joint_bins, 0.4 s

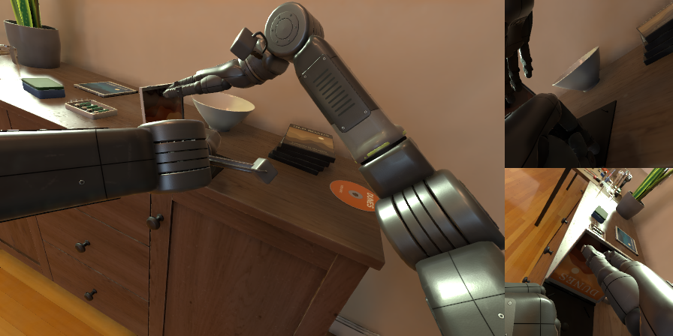R joints 132 26 -66 53 89 -77 -10, 774 -165 100, 11 8 -99, 79 60 14, 29, tips 62 100 77, 26 140 100, 4 148 107, -17 143 99, -39 120 88. L joints 136 0 -98 74 49 -53 73, 731 -167 16, 43 -19 -88, -81 34 -47, 0, tips 21 -44 81, 17 -48 125, 6 -43 74, -10 -40 66, -22 -39 60. Torso joints 20. Camera 334 -41 264, 77 -44 -47, -39 -90 21

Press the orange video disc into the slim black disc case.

128 128 128 128 128 128 128 180 84 55 156 123 107 140 130 64 96 134 56 96 142 65 108 128 128 128 128 128 128 128 0 128 128 128 128 128 128 128 128 128 128 128 128 128 128 128 128
